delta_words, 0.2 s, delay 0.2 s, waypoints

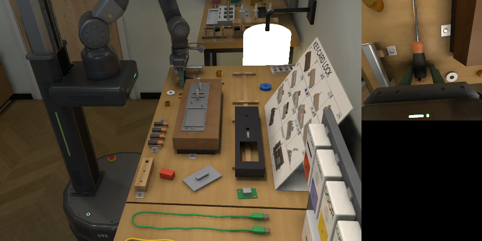R -46 701 1329, 0 100 0, -16 0 -99, 44. Camera 721, -4 56 83, 100 8 0

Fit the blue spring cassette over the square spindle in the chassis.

R right 4 up 31 near 1 tipaway 0
